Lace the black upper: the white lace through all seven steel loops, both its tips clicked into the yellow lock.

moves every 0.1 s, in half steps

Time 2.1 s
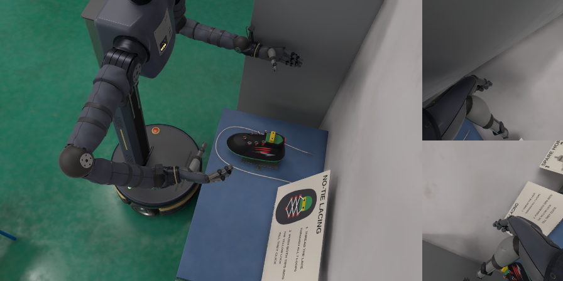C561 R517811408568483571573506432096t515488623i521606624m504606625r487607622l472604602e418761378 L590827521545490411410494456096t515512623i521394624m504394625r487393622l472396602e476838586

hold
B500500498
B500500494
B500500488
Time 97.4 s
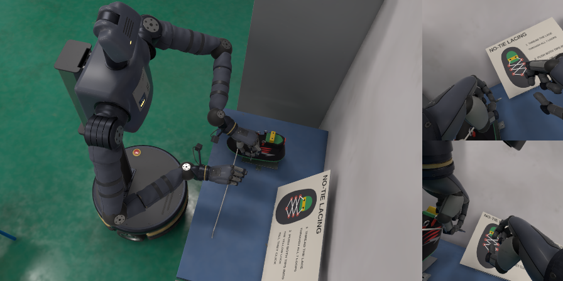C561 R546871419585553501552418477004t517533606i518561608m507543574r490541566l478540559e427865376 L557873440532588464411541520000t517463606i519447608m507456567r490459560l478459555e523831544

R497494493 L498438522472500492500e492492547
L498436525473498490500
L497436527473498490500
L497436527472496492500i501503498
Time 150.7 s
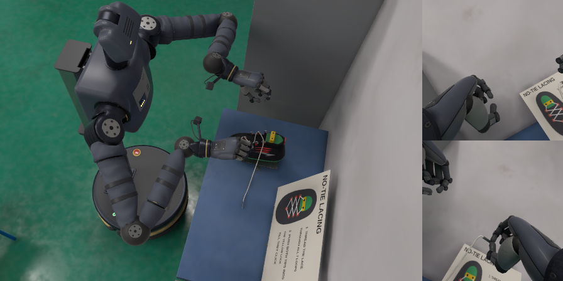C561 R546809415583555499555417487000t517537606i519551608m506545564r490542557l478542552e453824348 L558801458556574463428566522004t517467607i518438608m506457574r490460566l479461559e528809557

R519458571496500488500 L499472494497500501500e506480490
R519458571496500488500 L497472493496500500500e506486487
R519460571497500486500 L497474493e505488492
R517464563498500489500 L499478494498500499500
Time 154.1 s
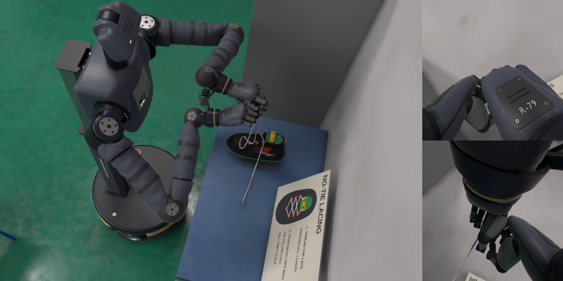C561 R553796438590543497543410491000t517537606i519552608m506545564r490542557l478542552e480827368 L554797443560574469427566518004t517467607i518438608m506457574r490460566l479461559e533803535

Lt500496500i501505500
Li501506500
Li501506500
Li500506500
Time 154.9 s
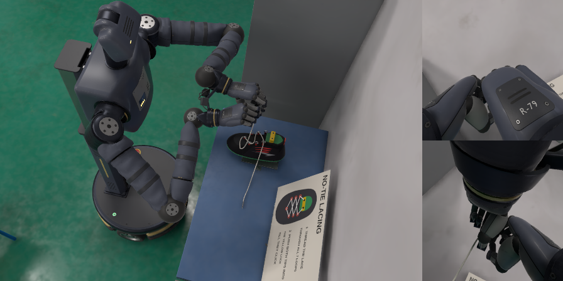C561 R553796438590543497543410491000t518538606i519552608m506545564r490542557l478542552e480827368 L554797443560574469427566518000t518464605i519447607m506456572r490460564l479461558e533803535

Lt500498499m500500497r500500497
Lt500497499i500504499m500500497r500500497l500500497
Lt500498499i500503499m500500497
Lt500499500i500502500m500500497r500500497
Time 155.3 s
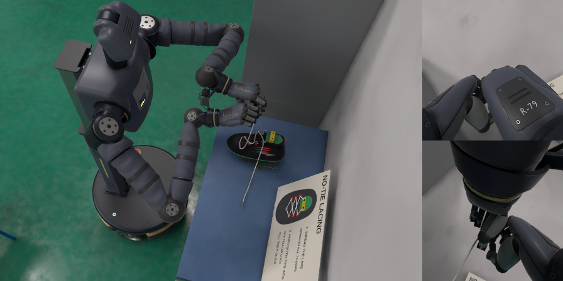C561 R553796438590543497543410491000t518538606i519552608m506545564r490542557l478542552e480827368 L554797443560574469427566518000t518464605i519448607m506456568r490460561l479461555e533802535

Rt501503498 Lr500499498l500499499
Rt500501500i500499500
Rt500499500i500501500 Li500501499r499499500
Rt500498500i500502500
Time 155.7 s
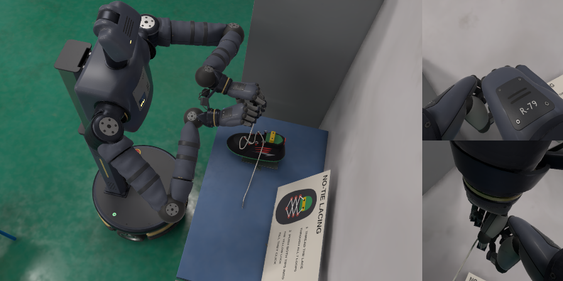C561 R553796438590543497543410491000t517537606i519552608m506545564r490542557l478542552e480827368 L554797443560574469427566518000t518464606i519448608m506456567r490459559l479460554e533802535

Rt500496500i499504500 Lt500497499i501503498
Rt500495500i499505500 Lm500500501
Ri499508500m500500502r500500503l500500502
Rt500499500m500497505r500500504l501498505
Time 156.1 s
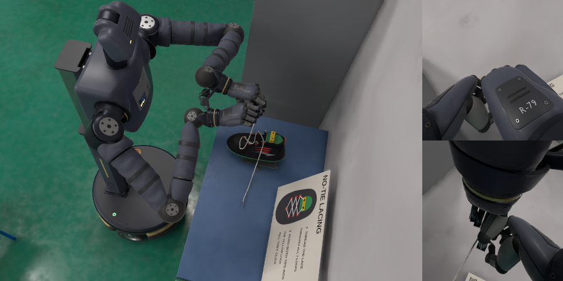C561 R553796438590543497543410491005t517532606i518559608m506544565r490542559l478542553e480827368 L554797443560574469427566518000t518463606i520448608m506456568r490459560l479460554e533803535

Ri500503500m500499507r500500504l500499503 Lr500500501l500500501
Rm500500507r500500503l501497504 L501500506
Rm500501505r500498504l500498503 L503498514
R499500497m500500502r500498504l501499503 L504496527498500499500
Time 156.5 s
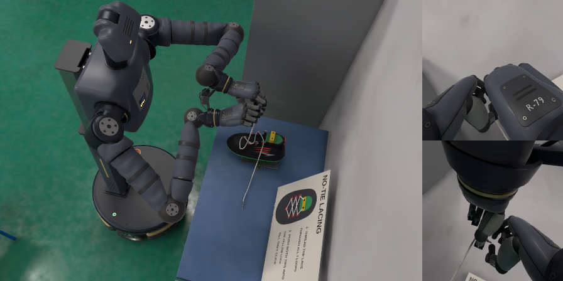C561 R553796438590543498543410491004t517533606i518561608m506543573r490541564l479538558e480827368 L554796445560574469428567518000t518463606i520448608m506456568r490459560l478460555e533803537

R498504492501502503500m500500501 L508494540
R496510481500504507500m500500501l500501501 L513486554494502498500
R492516469500504512500r500500501l500500501 L517476563489506495500
R491524459500506514500e477494469 L519470571487506494500e473504594
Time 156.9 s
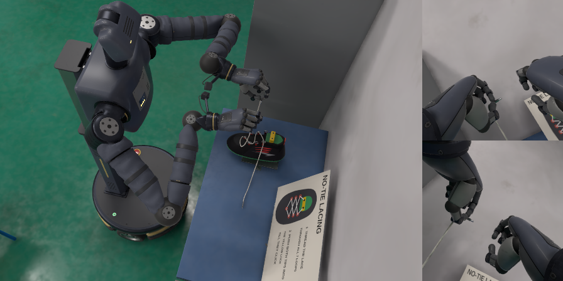C561 R552799432587549495548413489004t517533606i518561608m506543574r490540566l479539559e477827365 L558793457561570463430569516000t518463606i520448608m506456568r490459560l478460555e530805550

R490530456501506517500e475492468 L522470573486506496500e463500600
R493536462502504523500 L523474572487506494500
R497544475503500528500 L522482566490504494500
R501554487504496531500 L522492562492502495500
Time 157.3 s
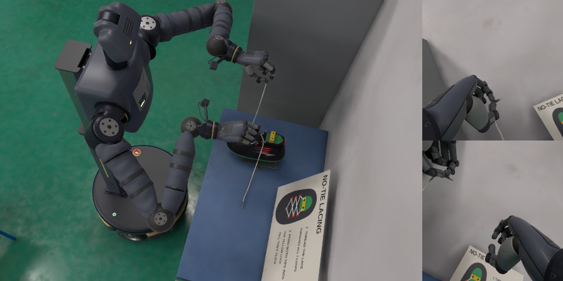C561 R550808425577564495563423486004t517533606i518561608m506543574r490540566l479539560e472826359 L563787472562564455433573512000t518463606i520448608m506456568r490459560l478460555e522806570

R504560493503494533500 L523498560493500493500
R506560499505492534500e493494493 L522500559494498494500
R506560499505492534500e494494494 L520500558494498494500
R506562499505492534500e494496494 L520498558494500494500
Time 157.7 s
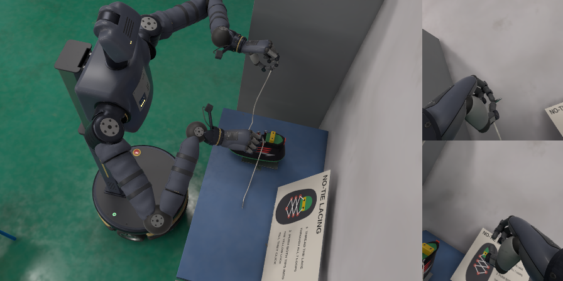C561 R551823425559581502581442488004t517533606i518561608m506543574r490540566l479539560e470825358 L568787484565559453436577508000t518463606i520448608m506456568r490459560l478460555e513807583

R506562499505492534500 L522498559494500494500
R507562500505494534500 L522498559494498494500
R507562500505494534500 L522500559494498494500e450488542
R507560500506492532500 L521500556494500494500
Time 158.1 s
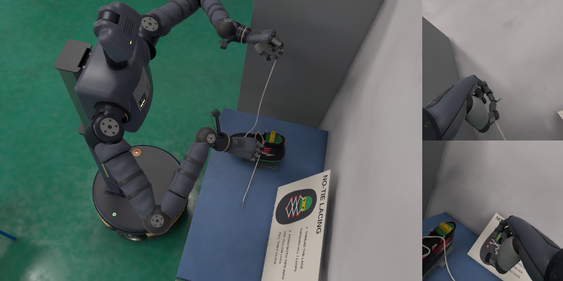C561 R551837425536593508593465491004t517533606i518561608m506543574r490540566l479539560e470826358 L573787497568554451440580504000t518463606i520448608m506456568r490459560l478460555e502806594

R506554499505494529500 L517500551496500495500
R504540498502496523500 L511500538498498496500
R503524499500496514500 L508498524
R501512498 L505498510498500499500
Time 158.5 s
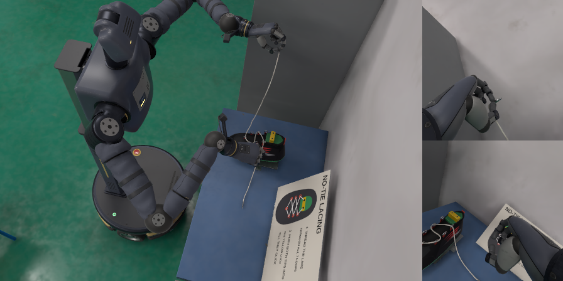C561 R552845425521597511598479494004t517533606i518561608m506543574r490540566l479539560e471826358 L576786505570552451442581503000t518463606i520448608m506456568r490459560l478460555e495804599

hold
L500500500
hold
hold
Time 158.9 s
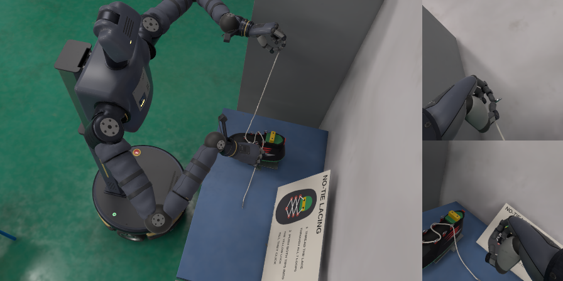C561 R552845425522597511598479494004t517533606i518561608m506543574r490540566l479539560e470826358 L576786505570551450442581502000t518463606i520448608m506456568r490459560l478460555e494804599

hold
hold
hold
hold
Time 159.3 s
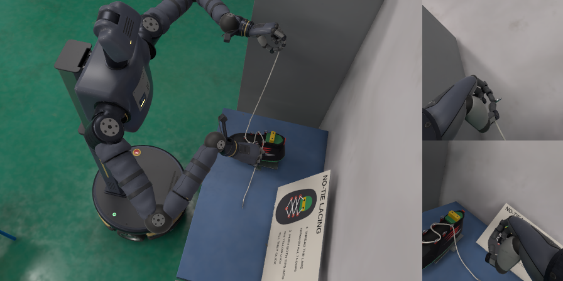C561 R552845425522597511598479494004t517533606i518561608m506543574r490540566l479539560e470826358 L576787505570551450442581502000t518463606i520448608m506456568r490459560l478460555e494804599

hold
hold
hold
hold
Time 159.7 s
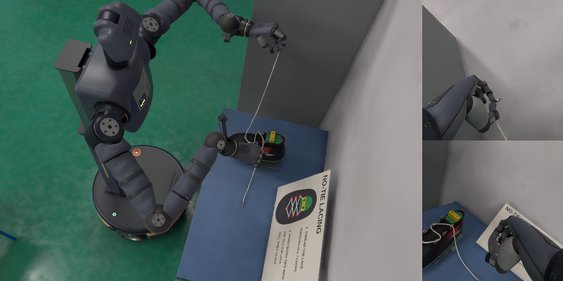C561 R552845425522597511598479494004t517533606i518561608m506543574r490540566l479539560e470826358 L576787505570551450442581502000t518463606i520448608m506456568r490459560l478460555e494804599

hold
hold
hold
hold
